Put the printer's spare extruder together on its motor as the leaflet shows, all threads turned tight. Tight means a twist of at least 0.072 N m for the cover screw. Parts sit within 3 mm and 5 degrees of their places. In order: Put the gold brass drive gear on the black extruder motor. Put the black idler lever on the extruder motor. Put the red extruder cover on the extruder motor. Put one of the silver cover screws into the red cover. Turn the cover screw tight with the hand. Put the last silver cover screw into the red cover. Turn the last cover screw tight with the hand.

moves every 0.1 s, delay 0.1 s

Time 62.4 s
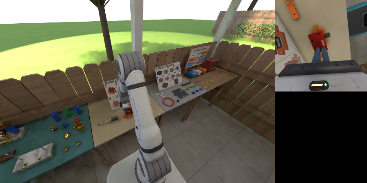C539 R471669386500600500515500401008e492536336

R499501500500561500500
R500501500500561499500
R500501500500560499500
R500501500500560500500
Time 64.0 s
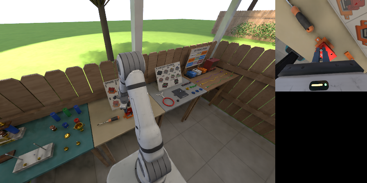C539 R471669386500600500529500596008e492536336

R500501500500552500500
R500501500501541500510
R500501500501523500506
R500501500500508500500
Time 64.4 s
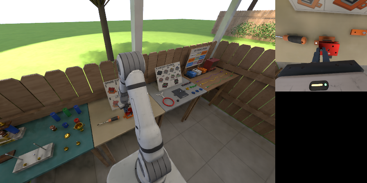C539 R471669386500600500583500555011e492536336

hold
hold
hold
R500501500500484500500
R500501500500467500500
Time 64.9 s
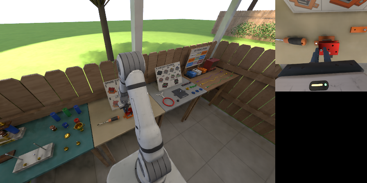C539 R471669386500600500585500553014e492536336

R500501500500453500500
R500501500500445500500
R500501500500441501500
R500501499499440501500
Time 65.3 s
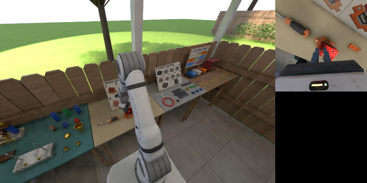C539 R471669386500600500537500593014e492536336

R501501500500440500500
R500501500500440500500
R500501500500440500500
R500501500499440501500
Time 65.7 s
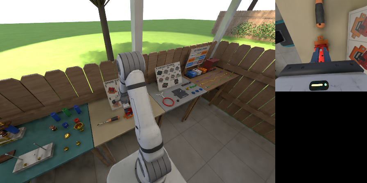C539 R471669386500600500451500587014e492536336

R500501500499440501500
R500501500500440500500
R500501500500440500500
R500501500500440501500
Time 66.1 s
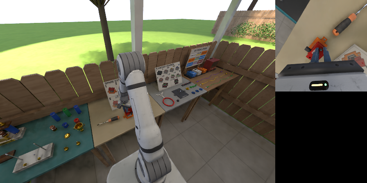C539 R471669386500600500401500517014e492536336

R500501500500440501500
R500501499500440500500
R500500499500440500500
R500501500500440500500
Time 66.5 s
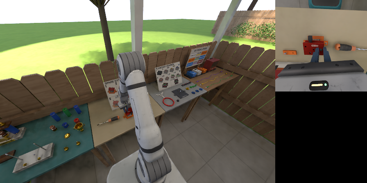C539 R471669386500600500425500434014e492536336

R501501500500440500500
R500501500500442500500
R500501500500449500500
R500501500500460500486
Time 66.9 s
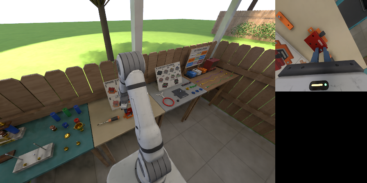C539 R471669386500600500503500400014e492536336

R500501500500477500500
hold
R500501500500499500500
hold
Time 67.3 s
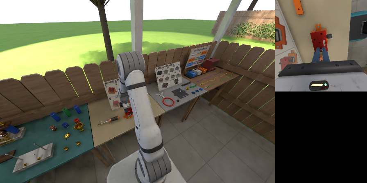C539 R471669386500600501540500409008e492536336

hold
R500501500500516500500
R500501500500533500500
R500501500500546500500
R500501500500555500500
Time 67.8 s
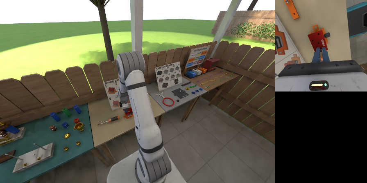C539 R471669386500600500518500402008e492536336

R500501500500559500500
R500501500500560500500
R500501500500560499500
R500501500500560499500
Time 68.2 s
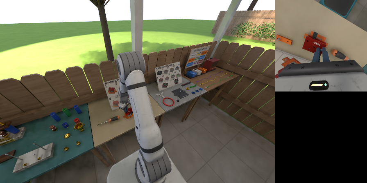C539 R471669386500600500438500421008e492536336

R500501500500560500500
R500501500501560500500
R500501500501560499500
R500501500500560499500
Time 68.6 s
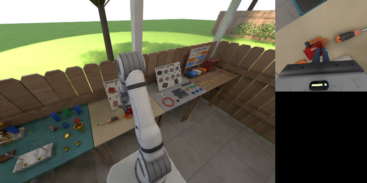C539 R471669386500600500400500498008e492536336

R500501500500560500500
R500501500500560500500
R500501500501560500500
R500501500501560500500
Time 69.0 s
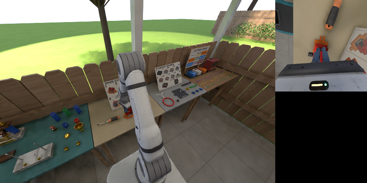C539 R471669386500600500436500577008e492536337

R500501500500560500500
R500501500500560500500
R500501500500560499500
R500501500500559499500
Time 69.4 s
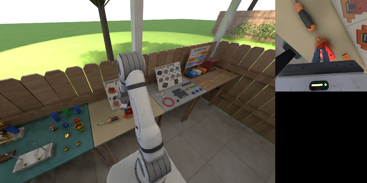C539 R471669386500600500519500598008e492536336

R500501500500551499500
R500501500500541500500
R500501500501524500500
hold
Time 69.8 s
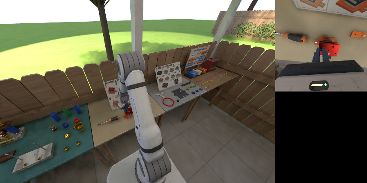C539 R471669386500600500581500559008e492536337

hold
hold
R500501500499500500510
R500501500499500500508
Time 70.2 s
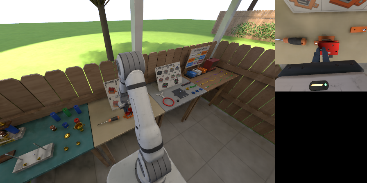C539 R471669386500600501585500553008e492536336

hold
hold
hold
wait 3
R502496502500497500500
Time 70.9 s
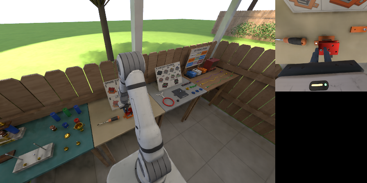C539 R471669386500600500585500553016e492536337

R505491506500491500504
R513491513500480500500
R520494521500470500500
R526498526500462501500
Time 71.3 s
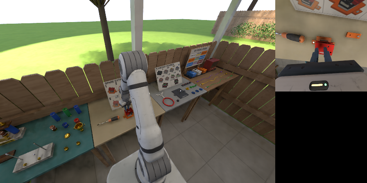C539 R475666390500600500572500569020e494535336

R528500529500458501500
R529502530500456500500
R529505530500456500500
R529507530500456500500
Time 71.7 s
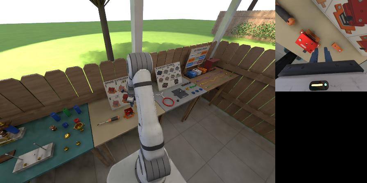C539 R487666403500600500518500598020e500538342

R529509530500456500500
R528513529501457501500
R526517527501460501500
R521520522500468500500
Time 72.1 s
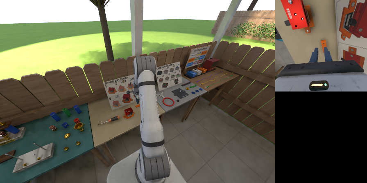C539 R499670415499600500456500590020e506544350

R515522516500476499500
R508519508500486500500
R503514503
R501507501501499500500
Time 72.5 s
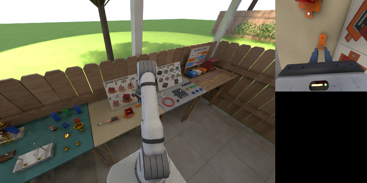C539 R505678421500600499431500573020e510552357

hold
hold
R500506499
R500511499
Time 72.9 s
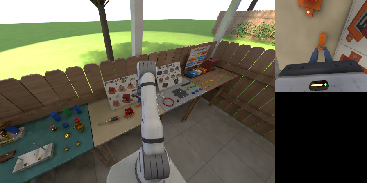C539 R505679421500600500431500572020e510553358

R500513500
R500511500
R500508499
R500505500
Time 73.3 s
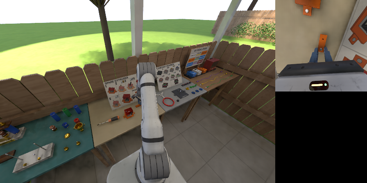C539 R505684421500600500431500572020e510556360

hold
hold
R500500500500500500480
hold
hold
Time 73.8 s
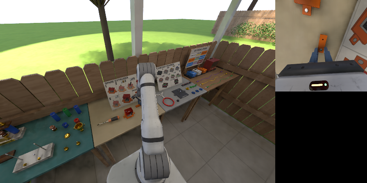C539 R505684421500600500431500572018e510556361

hold
hold
hold
R500493499500499500500
R499484497500495500500
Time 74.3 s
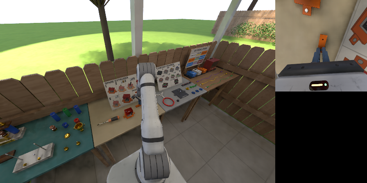C539 R505684421500600500431500572008e510556360

R494478490500483500500
R489478483500470500500
R485478478500460500500
R484480475499455500500
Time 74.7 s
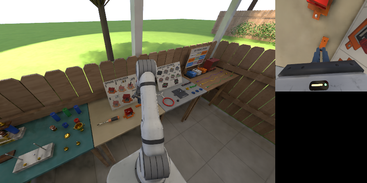C539 R502676417500600501416500554008e508549355

R483482474499454500500
R483484474499453501500
R483486474499453501500
R483488474500453500500
